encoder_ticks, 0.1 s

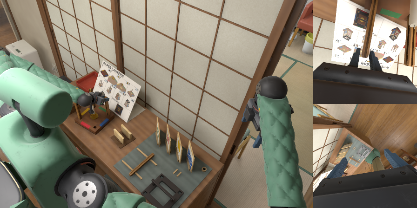R joints 112 74 -84 111 -74 113 -97, 619 -480 680, 0 0 -100, -67 -75 0, 110. L joints 84 80 -123 131 -2 -57 -77, 618 449 209, 79 14 -59, -18 98 0, 27. Torso joints 848. Camera -52 -600 1392, 53 46 -71, 69 -73 4
3319,2890,1096,3314,1210,3328,940,110,3000,2961,649,3536,2026,1395,1168,27,848

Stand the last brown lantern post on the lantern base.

3319,2890,1096,3313,1210,3328,940,110,3008,2964,659,3563,2066,1354,1161,27,848
